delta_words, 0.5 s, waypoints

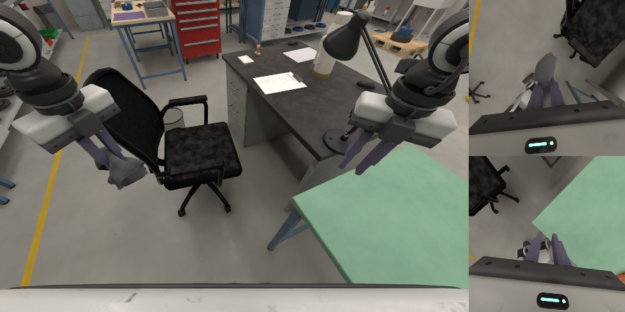R 280 333 236, 0 100 0, 88 0 -48, 26. L -277 329 238, -1 100 0, 49 0 87, 15. Base. Head 0 52. Camera 700, 0 78 62, 100 0 0

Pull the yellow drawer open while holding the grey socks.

R right 1 L down 1 tipaway 0 close 5 B473500499 E499500
